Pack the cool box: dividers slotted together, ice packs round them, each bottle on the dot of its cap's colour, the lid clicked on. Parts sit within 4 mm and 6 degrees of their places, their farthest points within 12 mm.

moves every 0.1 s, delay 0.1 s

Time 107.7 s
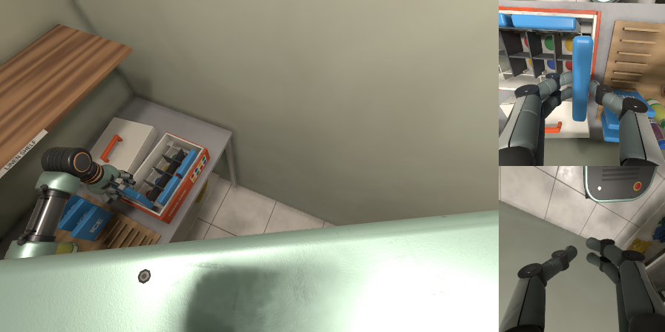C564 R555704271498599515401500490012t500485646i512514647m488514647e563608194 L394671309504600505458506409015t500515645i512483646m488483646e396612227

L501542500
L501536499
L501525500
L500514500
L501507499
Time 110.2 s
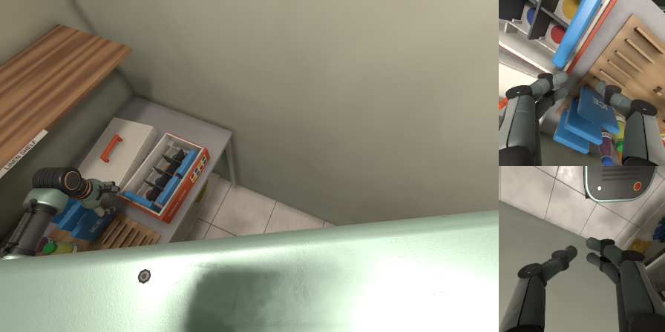C564 R555704271498599515401500490012t500485646i512514647m488514647e563608194 L377678302498600508517508402037t500527645i512473647m488473646e385603221

L481501491501480501500
L482501490501480501500
L482501490500480501500
L482500490501480501500
L483501490501480501500
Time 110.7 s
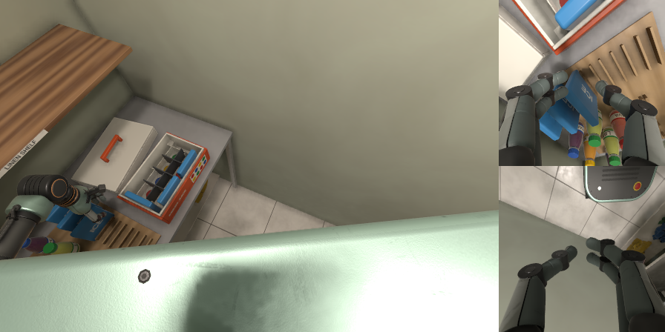C564 R555704271498599515401500490012t500485646i512514647m488514647e563608194 L367679298494600507551509414037t500527645i512473647m488473646e380597218

L483501490501480501500
L482502490501480500500
L482504489501480500500
L482506489500480500500
L482510489499481499500
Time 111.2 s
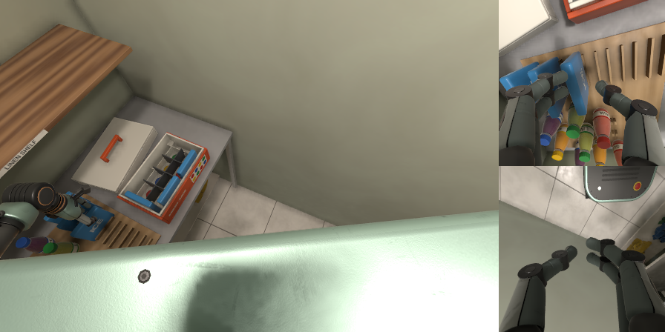C564 R555704271498599515401500490012t500485646i512514647m488514647e563608194 L358681292491599506577510438037t500527645i512473647m488473646e377593217

L482513490499482498500
L485515492499486497500
L489513494499490497500
L494508497
L499502499500498500500
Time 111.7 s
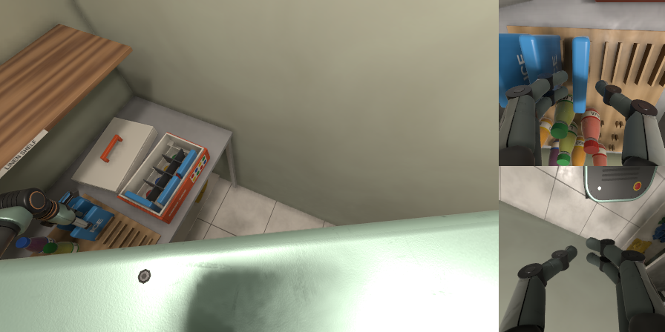C564 R555704271498599515401500490012t500485646i512514647m488514647e563608194 L350688289495600502590506456037t500527645i512473647m488473647e379596220

hold
hold
L501499499
hold
L501501500t500498500i500502500m500502500
L500504501t500490497i500508498m500508498
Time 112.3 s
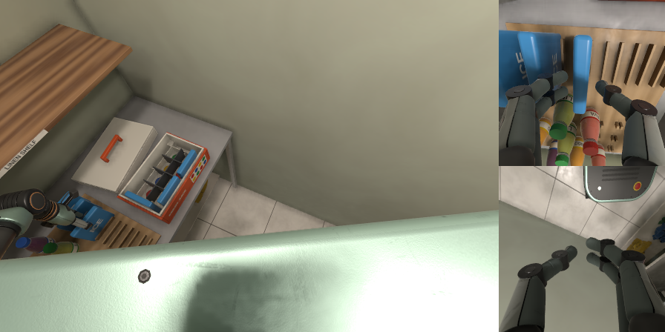C564 R555704271498599515401500490012t500485646i512514647m488514647e563608194 L350688289494600502590506457037t500527645i512473647m488473646e379596220

L500506502t500497499i500503499m500503499
L500506501t500489497i500509498m500509498
L501504500t500504502i500498501m500498501
hold
hold
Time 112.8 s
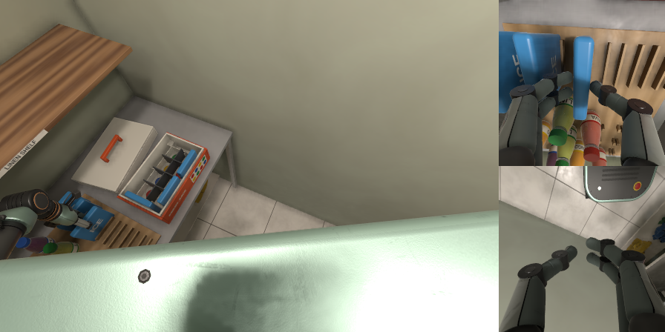C564 R555704271498599515401500490012t500485646i512514647m488514647e563608194 L350691289495600502590506457024t500521644i512479646m488479646e381598222

hold
L501499500t500501500
Lt500491500i500508500m500508500
L501500500t500496499i500503500m500502500
Lt500485495i500511497m500511497
Lt500495500i500505500m500505500
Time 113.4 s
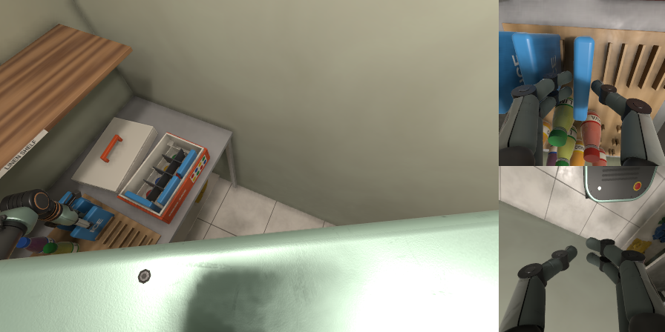C564 R555704271498599515401500490012t500485646i512514647m488514647e563608194 L350692289494600502590506457022t500520645i512481647m488480646e381598222

Lt500502501i500499501m500500501
Lt500490496i500509497m500508497
Lt500477488i500518492m500517493
Lt500468482i500525488m500524489
L501495500t500470483
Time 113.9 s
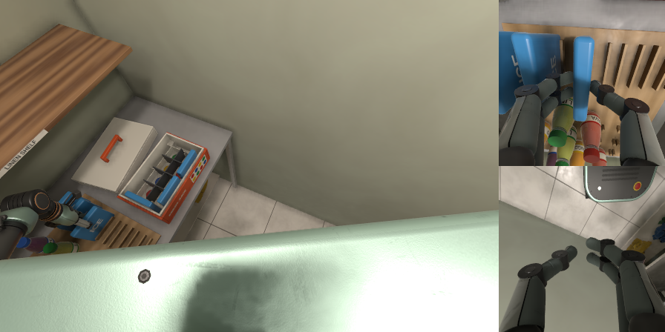C564 R555704271498599515401500490012t500485646i512514647m488514647e563608194 L350692289494600502590506457016t500517644i512483646m488483646e381599222

L501488500t500470483i500525489m500524489
L502481500
L504478499
L509474501500503502500
L515470505500507503500
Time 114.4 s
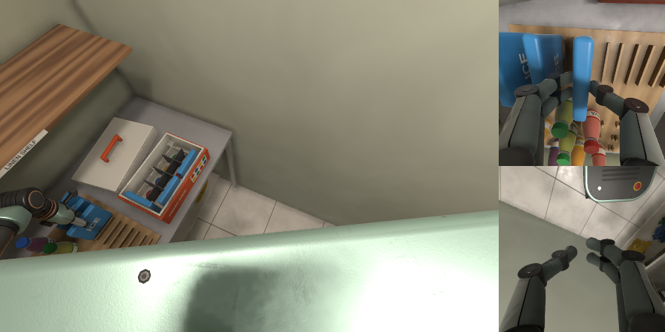C564 R555704271498599515401500490012t500485646i512514647m488514647e563608194 L351685289494600503590506456015t500516644i512483646m488483646e376592219

L518466513499512503500
L515464520497516503500
L512464527497518502500
L511466530498519501500
L515473534499519500500
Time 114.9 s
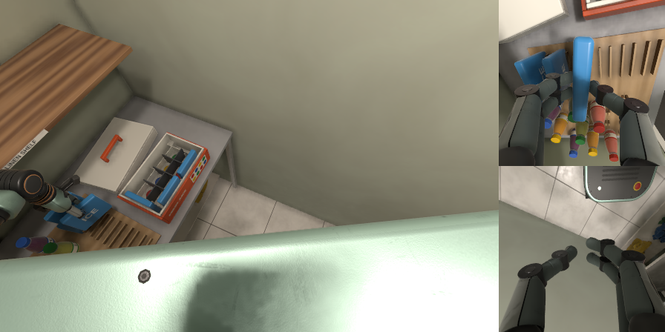C564 R555704271498599515401500490012t500485646i512514647m488514647e563608194 L358668298490599502576509435015t500516644i512483646m488483646e373589223

L521482538501519501500
L529489541501519501500
L534495538501518501500
L534498532501515500500
L529499523501511500500
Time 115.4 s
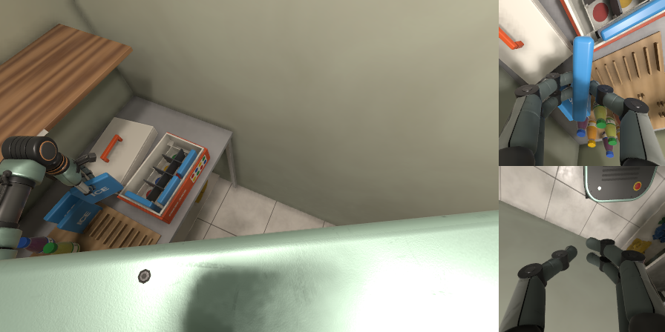C564 R555704271498599515401500490012t500485646i512514647m488514647e563608194 L370662317490599506551510414015t500516644i512483646m488483646e387605236

L520498514501507501500
hold
hold
hold
hold
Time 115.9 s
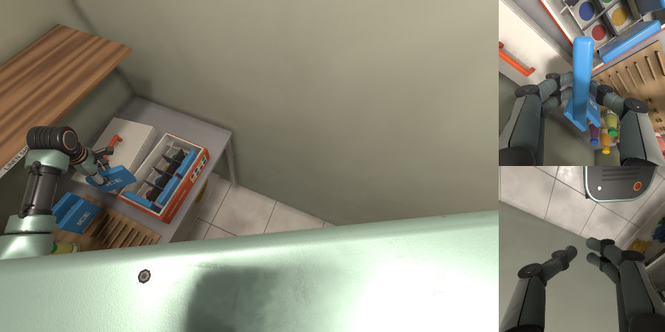C564 R555704271498599515401500490012t500485646i512514647m488514647e563608194 L376662323490599507543511410015t500516644i512483646m488483646e391608240

hold
L502498499
L502498498
L501498498
hold
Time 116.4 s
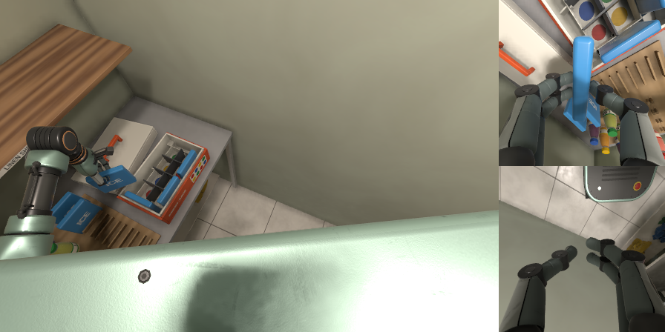C564 R555704271498599515401500490012t500485646i512514647m488514647e563608194 L376662322490599507543511410015t500516644i512483646m488483646e391608239

hold
B501500499
B509501494
B524503484
B541505474
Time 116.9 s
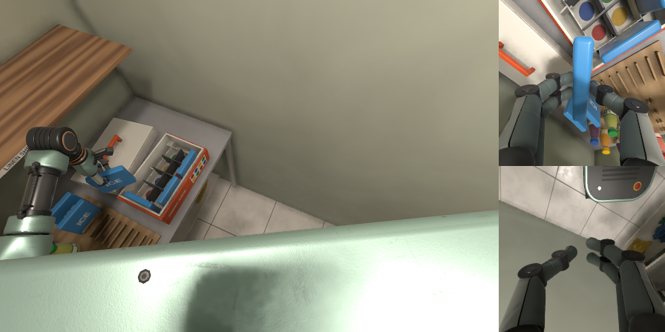C564 R555704272498599515401500490012t500485646i512514647m488514647e562608197 L376662323490599508543511411015t500516644i512483646m488483646e391608244

B552506466
B555506464
B551505467
B539504475
B523502484
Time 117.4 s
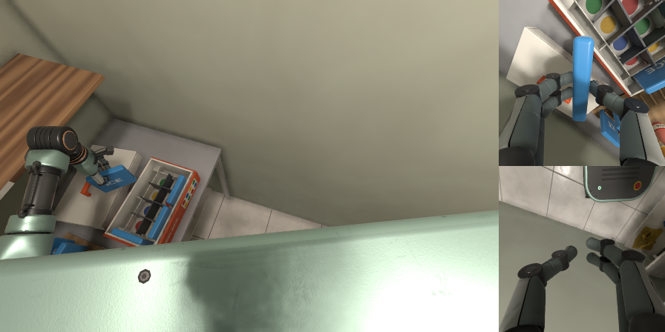C564 R556704270499599514401500490012t500485646i512514647m488514647e564607192 L377663321490599507543510410015t500516644i512483646m488483646e392608239

hold
hold
hold
hold
hold
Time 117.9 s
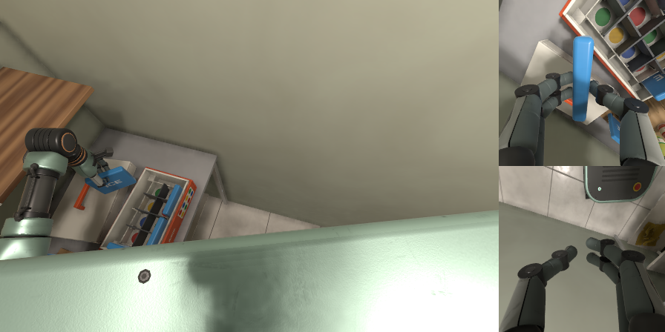C563 R555704272498599515401500490012t500485646i512514647m488514647e562608196 L376662323490599508543512411015t500516644i512483646m488483646e391608241

hold
hold
L502497498500500500500
hold
hold
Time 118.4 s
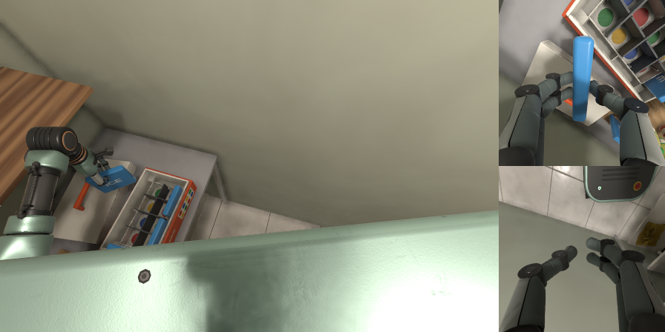C564 R555704271498599515401500490012t500485646i512514647m488514647e563607193 L376662322490599507543511410015t500516644i512483646m488483646e391608239

L507498501500503499500
L513498504499507498500
L521497506499511498500
L525496507499514498500
L530496507499517498500
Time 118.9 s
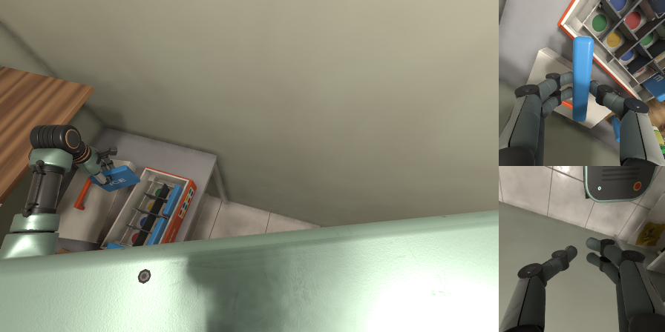C564 R555704271498599515401500490012t500485646i512514647m488514647e563608193 L382662324494600507533509406015t500516644i512483646m488483646e396611241

L531496507499518498500
L533496508499519498500
L533496509500519498500
L532497509500518499500
L532497509500518499500
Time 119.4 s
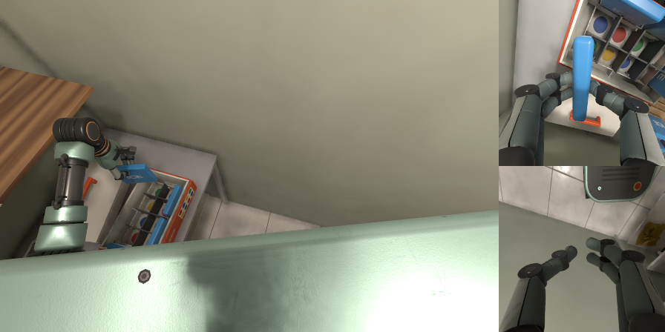C564 R555704271498599515401500490012t500485646i512514647m488514647e563608194 L398661329499600507501507400015t500516644i512483646m488483646e407616247

L531497508500518500500
L528497506500516500500
L522497505500513500500
L516497504500509500500
L509498502500505500500
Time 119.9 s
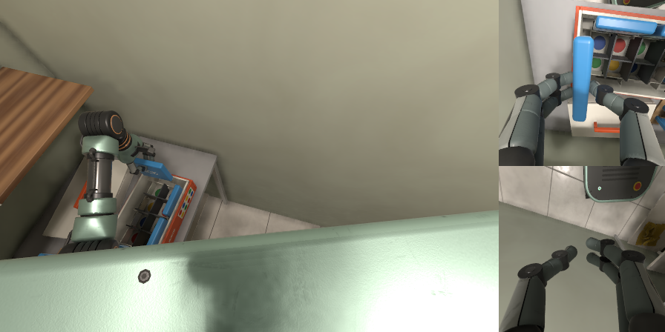C564 R555705271498599515401500490012t500485646i512514647m488514647e562608194 L411661333501600506474507404015t500516644i512483646m488483646e418619252

Lt500471484i500526488m500525489
hold
L500498498
L500500498
L500508498500500499500
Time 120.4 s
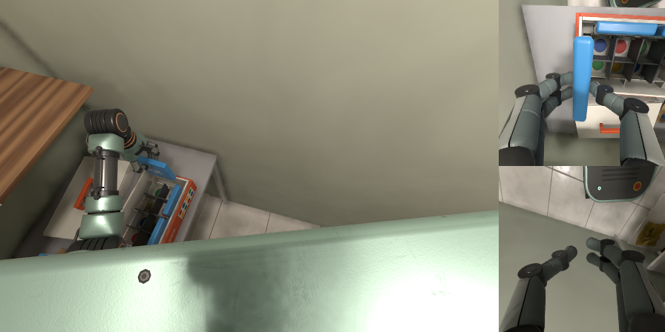C564 R555704271498599515401500490012t500485646i512514647m488514647e563608194 L413661333502600506471507404015t500516644i512483646m488483646e419619252

L500518499499500499500
L500530499499500499500
L501539499
L501545498
L501543499
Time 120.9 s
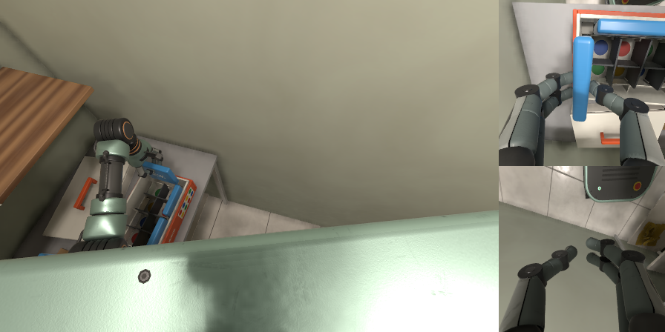C564 R555704271498599515401500490012t500485646i512514647m488514647e563608194 L413676333503600505471506404015t500516644i512483646m488483646e421620251

L500534499
L501525499
L500513499
L500507499
L500502499
